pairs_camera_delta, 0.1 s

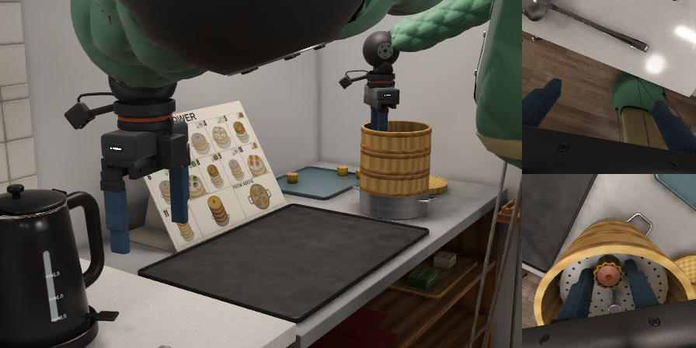R 289 -95 1722, 1 97 24, -16 -24 96, 39. L -130 63 836, 2 97 24, 45 -22 86, 110. Base. Camera 529, -1 -97 -25

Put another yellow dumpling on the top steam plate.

R: position x=-1 y=-39 z=-9 rotation rx=+0.1 ry=+0.0 rz=+0.0 | L: position x=+0 y=+0 z=+0 | base forward=+0 left=+0 turn_left=+0.0
